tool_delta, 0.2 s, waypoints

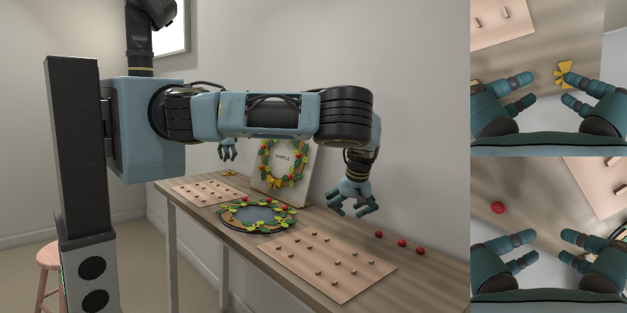R 340 349 802, 4 95 30, -99 -1 14, 29, tips 19 -23 109, 19 23 109, -19 22 109, -19 -22 109. L -35 323 1339, 0 100 -1, -34 1 94, 36, tips 19 26 110, 19 -26 111, -19 -26 110, -19 26 111. Base. Camera 397, 0 22 98, 100 -1 0

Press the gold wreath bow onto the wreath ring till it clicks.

R536420488511493528501t500500499i500500500m500500500r500500500 L473527539499499479499t500500500i500500500m500500500r500500499 B500500500
